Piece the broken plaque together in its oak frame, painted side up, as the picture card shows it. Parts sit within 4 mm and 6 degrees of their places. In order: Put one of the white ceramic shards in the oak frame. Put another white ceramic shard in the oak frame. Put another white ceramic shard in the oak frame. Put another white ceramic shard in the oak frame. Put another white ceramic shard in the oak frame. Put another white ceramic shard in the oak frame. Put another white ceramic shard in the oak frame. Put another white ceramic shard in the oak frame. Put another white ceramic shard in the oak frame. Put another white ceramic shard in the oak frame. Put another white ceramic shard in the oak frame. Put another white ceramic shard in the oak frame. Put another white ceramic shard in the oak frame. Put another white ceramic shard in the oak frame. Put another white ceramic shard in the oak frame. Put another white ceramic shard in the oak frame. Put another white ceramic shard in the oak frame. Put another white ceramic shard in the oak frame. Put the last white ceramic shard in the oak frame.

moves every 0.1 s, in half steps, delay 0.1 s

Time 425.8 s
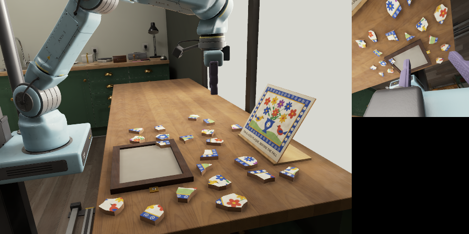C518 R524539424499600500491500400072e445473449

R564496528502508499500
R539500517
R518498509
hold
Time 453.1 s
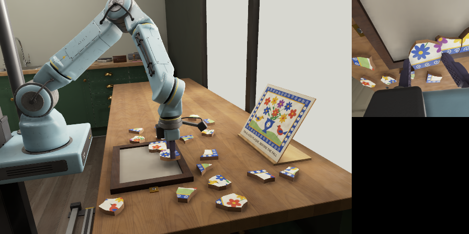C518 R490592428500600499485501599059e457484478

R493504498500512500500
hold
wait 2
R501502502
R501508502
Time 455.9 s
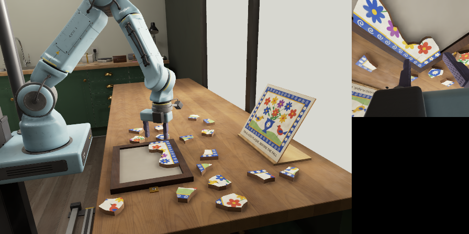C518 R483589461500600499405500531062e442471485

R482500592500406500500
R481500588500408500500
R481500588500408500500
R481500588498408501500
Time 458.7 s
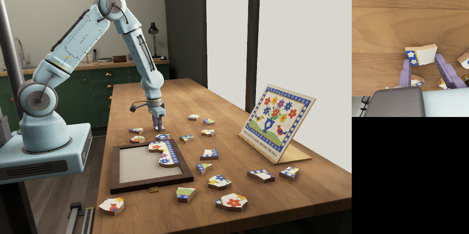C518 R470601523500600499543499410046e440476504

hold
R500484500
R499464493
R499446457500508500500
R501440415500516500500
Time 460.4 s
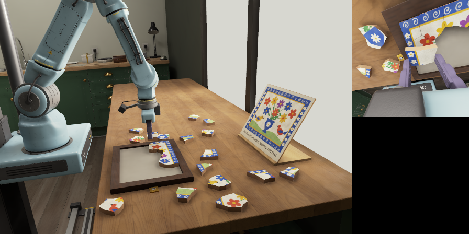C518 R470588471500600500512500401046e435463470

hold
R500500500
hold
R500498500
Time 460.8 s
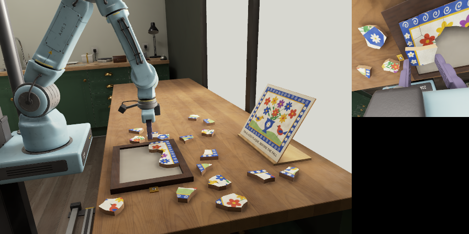C518 R470588472500600500512500401046e435463470

Re492502496
Re485506497
Re480510498
Re476512499
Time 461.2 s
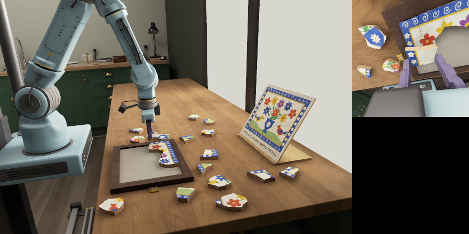C518 R470588471500600500512500401046e433464469

Re473514499
Re468516498
Re465518498
Re465522498
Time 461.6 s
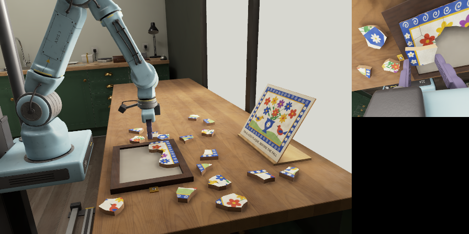C518 R470588472500600500512500401046e428467469

R500498500e465524498
Re465524498
Re468526498
Re468528498
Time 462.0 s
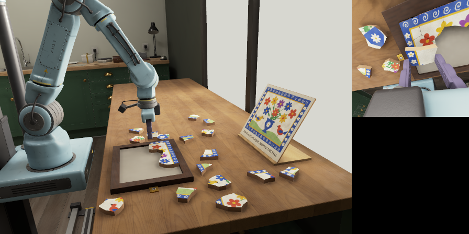C518 R470588471500600500512500401046e420472468

R498500501e468528498
Re469528500
Re470530498
Re476526499
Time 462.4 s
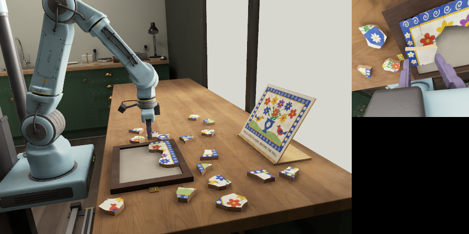C518 R470588472500600500512500401046e413478468

Re482522499
R500502500e486516499
Re492514499
hold
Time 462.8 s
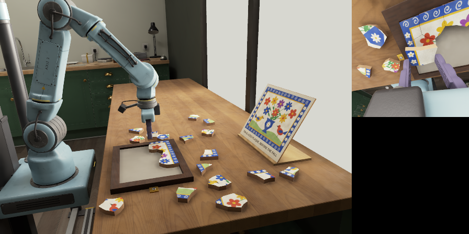C518 R470588472500600500512500401046e408482468

hold
hold
hold
R475512494
R454524491
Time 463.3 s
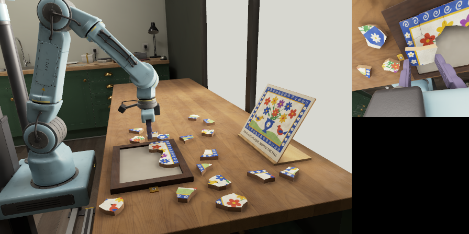C518 R470588472500600500512500401046e408483468

R458524490
R475518494
R487510497
hold
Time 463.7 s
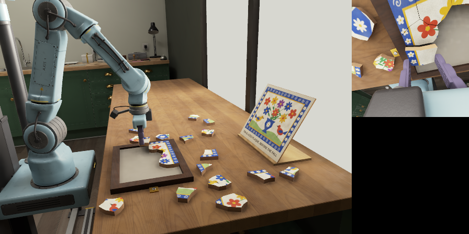C518 R462593470500600500512500401046e405482467

hold
R500506500
R500512500
R500520500
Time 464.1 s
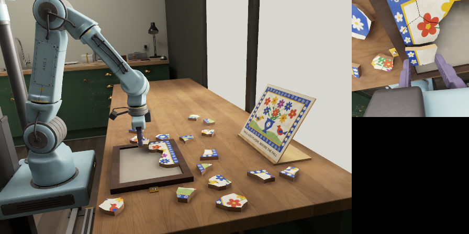C518 R461594470500600500512500401046e405483467

R500524500
R500520500
R500510500
R501504502
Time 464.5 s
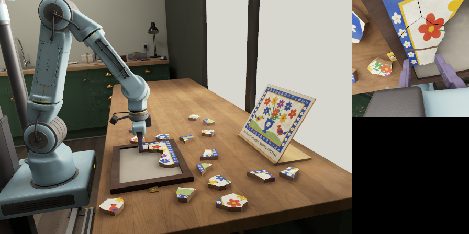C518 R461598470499600500512500401046e409484468

R503502503500500500510
R503502503500500500506
hold
hold
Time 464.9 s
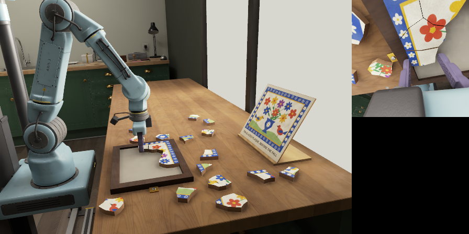C518 R462599470499600499512499401052e410484468

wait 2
R500486500
R507470502500504500503
R541458519502532499500
R577456535500562500505
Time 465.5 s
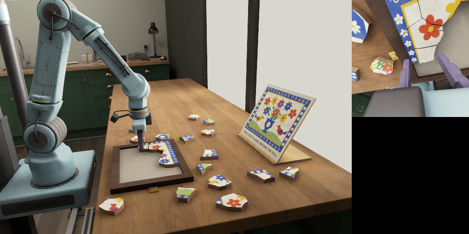C518 R462595470500600499511499401053e407483468

R603468545501582502500
R610486547500586500503
R616498551500590500500
R611500549502588499500
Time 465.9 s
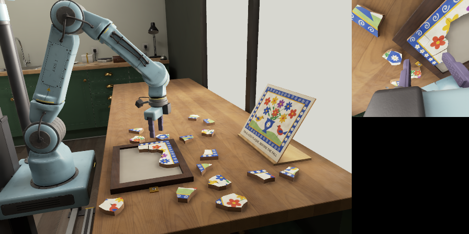C518 R482589479500600499457499410061e418487473

R613500548502590499500
R613502548500590500500
R611502549500590500500
R609504546500588500500
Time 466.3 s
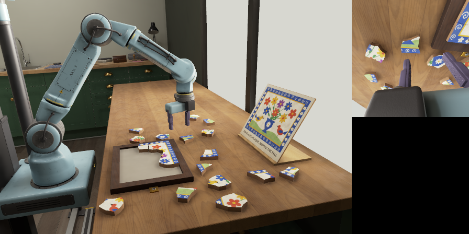C518 R507589489499600499410499456061e435498484

R597508540502576499500
R579510531500562497500
R552508520499542498500
R530506512500524500500
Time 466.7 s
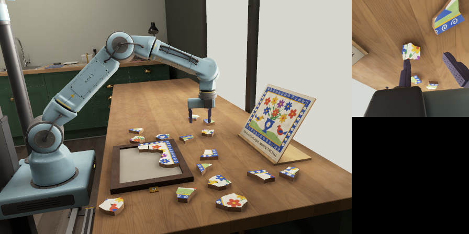C518 R529590499499600499401500515061e452516495

R513502503502510499500
hold
hold
R500500500
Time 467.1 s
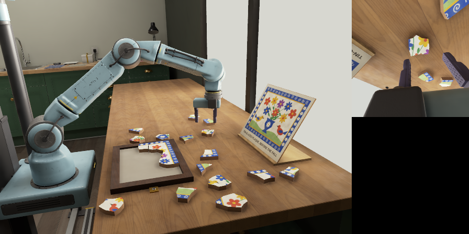C518 R531591500499600499403500522061e453517495

R500504500
R503518500
R506536498500498500493
R506544498
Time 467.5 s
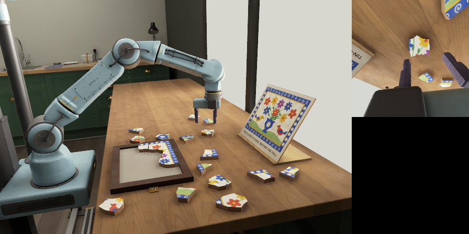C518 R531592500500600499402500522061e453518495

R502540499
R500526500
R501512502500500500460
R500504500500500500460
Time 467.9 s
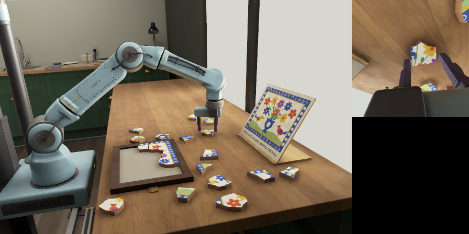C518 R532601499500600499402500521054e455521496

R500502500500500500460
R500502500500500500490
R500502500500500500490
R500502500500500500490
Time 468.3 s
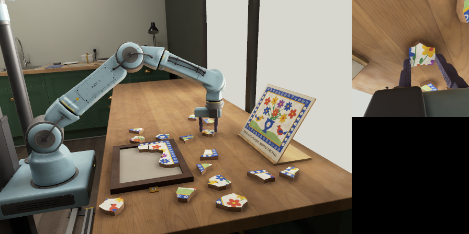C518 R532601500500600499402500521047e456521496

hold
hold
R500484500
R496466498500494500500
R476450480500464500500
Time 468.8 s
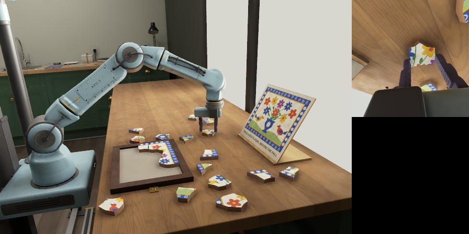C518 R532600500499600499402500521047e455521496

R455446460500430500500
R444460450500414500500
R443478451500410500500
R443492451500410500500
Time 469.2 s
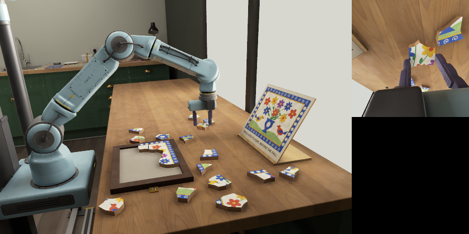C518 R524590493500600499402500479047e448509488

R443496451499412498500
R441498452499412498500
R441498452498410501500
R443498451498412501500
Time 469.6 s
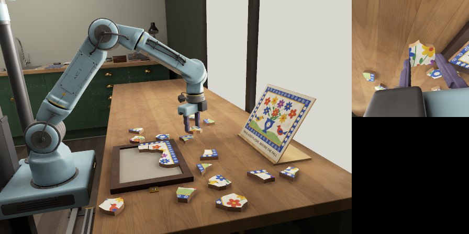C518 R510589481501600500444500417047e436497475

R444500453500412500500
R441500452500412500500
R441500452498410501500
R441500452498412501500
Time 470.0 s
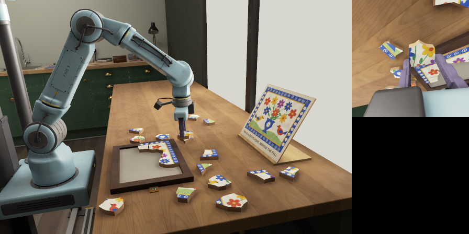C518 R499589472500600500498500400047e430493467

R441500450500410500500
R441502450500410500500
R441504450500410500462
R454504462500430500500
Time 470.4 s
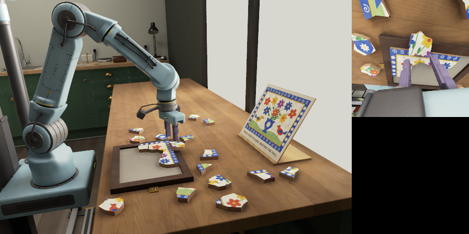C518 R486589461500600500561500420038e420488460

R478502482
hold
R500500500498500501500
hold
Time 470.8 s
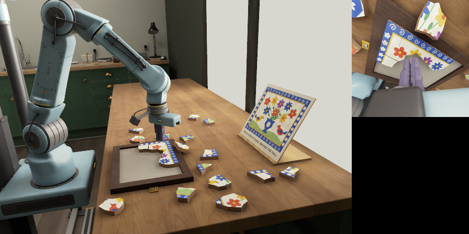C518 R480589457500600501582501443000e416487457

hold
R508482509500522500536
R515464521500544500540
R520456531500556500540
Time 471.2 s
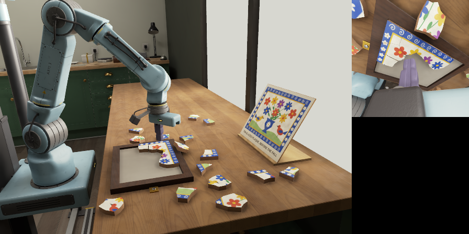C518 R481588457499600500578501438000e416486458

R522456531500560500540
R516468523500546500540
R510480512500528500537
R505492506500512500500
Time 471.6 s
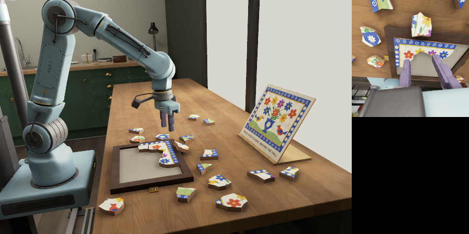C518 R485579463500600500548500412049e414486462

R501498502500504500500
hold
hold
R535518508500516500490
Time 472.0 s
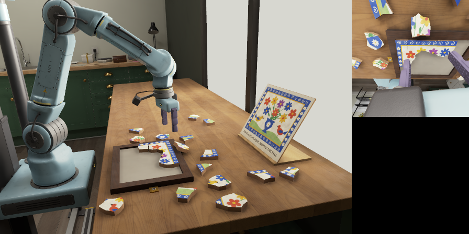C518 R485578464500600500543500410072e414486462

R567536516500532500500
R567538516500530500500
R539520510500520500500
R519508505
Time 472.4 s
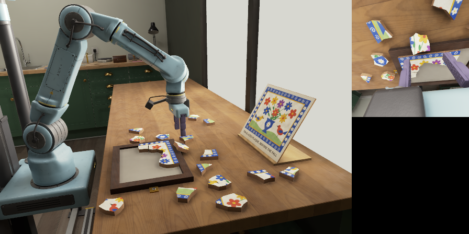C518 R496584466499600500526500403062e425490463

hold
hold
hold
R503508500497500518500
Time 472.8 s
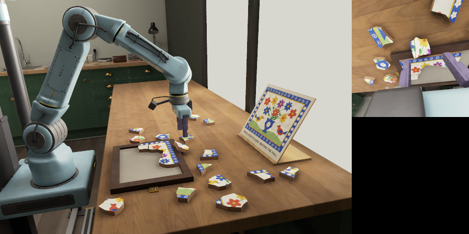C518 R498585467499600500524500403062e428492463

R503516500492500535500
R504522502491500543500
R500518500491500543500
R503518500491500540500
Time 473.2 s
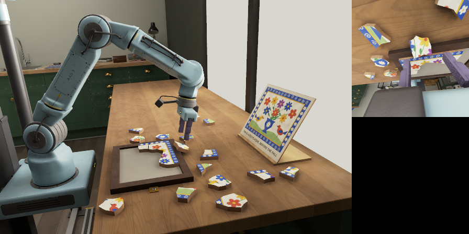C518 R498588467475597495523501403062e437498465

R503520500491498540493
R494520499494498525500
R489524499
R486524496
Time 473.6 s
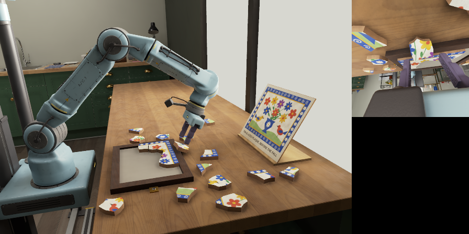C518 R498592467454588490524501403055e449508467

R489524496
R490518498
R494508499500500500460
R497504500500500500460
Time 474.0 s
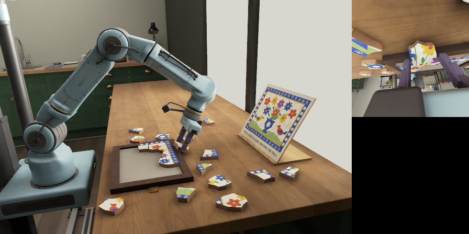C518 R496597466454588490524501403055e450508467

R500502500500500500460
R500500500500500500490
R500500500500500500490
R500500500500500500490
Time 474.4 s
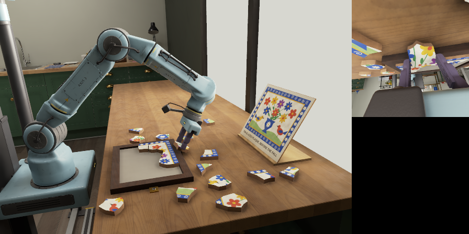C518 R496597466454588490524501403048e450508467

hold
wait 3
R500484500
R498466494502496496500
R488462469508470481500
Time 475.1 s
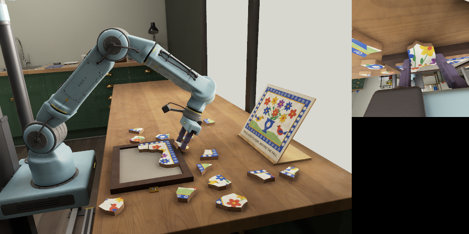C518 R496596466454588490524501403048e449508467

R476470445512442467500
R463480442518428462500
R455492454524424466500
R442500467524424473500
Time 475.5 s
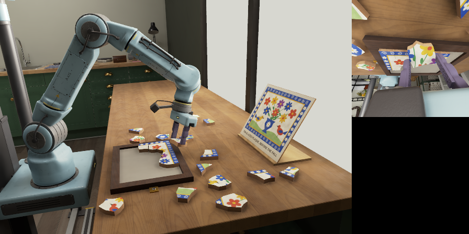C518 R491589457477596486557502418048e434495461

R429504475524424478500
R425510481519432485500
R432516483512446493500
R453516486507464497500
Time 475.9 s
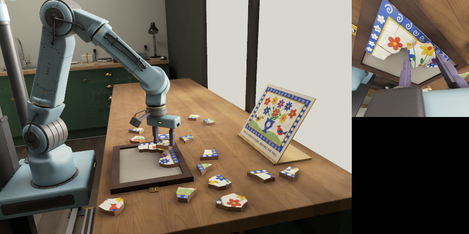C518 R475591451499600498594500465048e412485455

R472512491504480499500
R489506496
hold
hold
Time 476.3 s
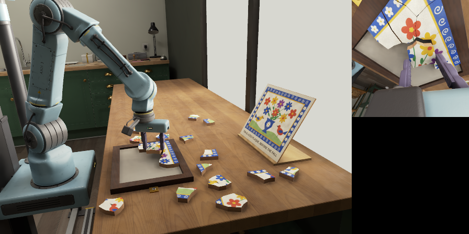C518 R469593449500600500597500478048e410485454

R502504499
R500508497
R500516497
R500520500
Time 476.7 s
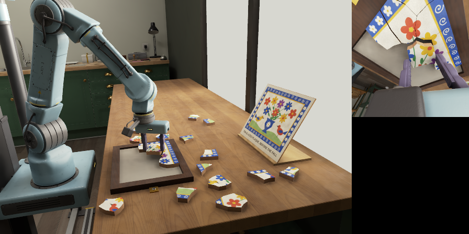C518 R469594449500600500597500477048e411485453

R501516502
R501508502
R503504503
R502502506500500500510
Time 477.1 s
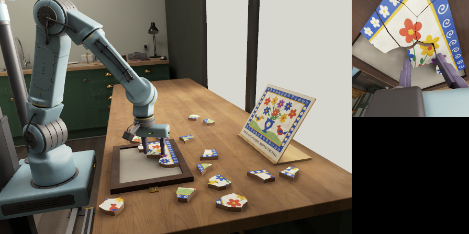C518 R470597449500600500597500477048e413486452

R501500504500500500506
hold
hold
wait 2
R500486500
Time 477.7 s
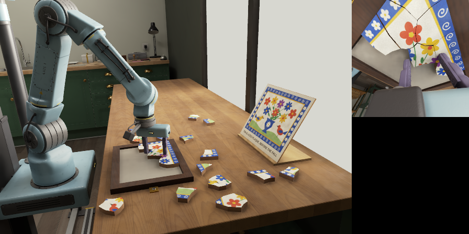C518 R470597450500600500597500477054e414486453

R497472505500496500505
R478462533500480500500
R460464565500464500508
R450476584500456500500
